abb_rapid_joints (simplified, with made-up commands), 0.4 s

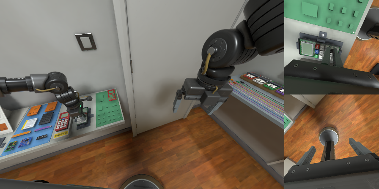R joints 136 27 -97 134 -70 39 -159, 353 -158 320, 0 0 -100, 0 -100 0, 110. L joints 105 57 -123 111 -68 1 -105, 453 418 52, 0 0 -100, -91 -41 0, 10. Torso joints 824. Camera 132 6 595, 72 5 -69, 7 -100 0
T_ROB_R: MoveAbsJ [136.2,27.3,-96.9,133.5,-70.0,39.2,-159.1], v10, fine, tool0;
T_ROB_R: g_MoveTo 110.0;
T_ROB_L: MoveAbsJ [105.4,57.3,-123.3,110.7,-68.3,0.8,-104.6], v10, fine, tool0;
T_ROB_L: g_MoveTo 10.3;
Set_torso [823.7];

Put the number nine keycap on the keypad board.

T_ROB_R: MoveAbsJ [136.1,27.2,-96.9,133.4,-70.0,39.2,-159.1], v10, fine, tool0;
T_ROB_L: MoveAbsJ [104.7,57.2,-123.3,110.4,-67.8,0.4,-104.9], v10, fine, tool0;
T_ROB_L: g_MoveTo 7.1;
